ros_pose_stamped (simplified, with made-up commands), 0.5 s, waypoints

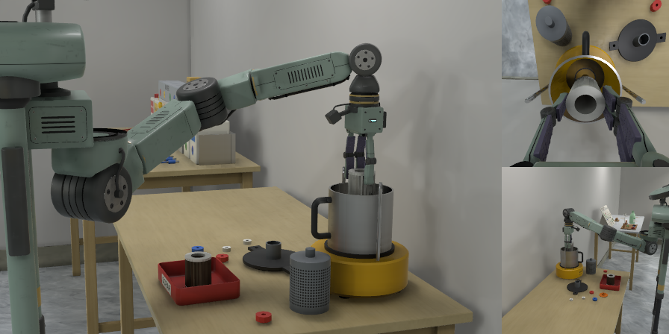R 804 100 254, 0 0 -100, -3 100 0, 56. Base. Camera 153 -1314 557, 27 95 -19, 96 -27 0
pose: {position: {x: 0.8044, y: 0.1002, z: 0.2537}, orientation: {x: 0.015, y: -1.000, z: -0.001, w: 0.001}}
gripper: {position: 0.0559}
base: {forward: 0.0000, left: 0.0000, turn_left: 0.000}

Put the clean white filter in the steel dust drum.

pose: {position: {x: 0.8043, y: 0.1003, z: 0.2304}, orientation: {x: 0.015, y: -1.000, z: 0.000, w: 0.001}}
gripper: {position: 0.0508}
base: {forward: -0.0001, left: 0.0000, turn_left: 0.000}
